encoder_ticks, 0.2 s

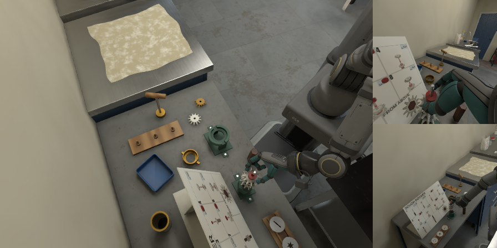R joints -17 16 1 124 110 -54 1, 482 -19 175, 61 -9 -79, -15 -99 0, 21, tips 12 16 104, 13 63 105, 6 37 59. Torso joints 569. Camera 741 7 888, -29 -37 -88, -72 70 -5
1850,2232,2057,3458,3298,1433,2061,21,12,16,104,13,63,105,6,37,59,569

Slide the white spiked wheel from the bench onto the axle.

1861,2163,2060,3455,3341,1412,1977,24,13,14,104,13,65,105,6,37,61,569
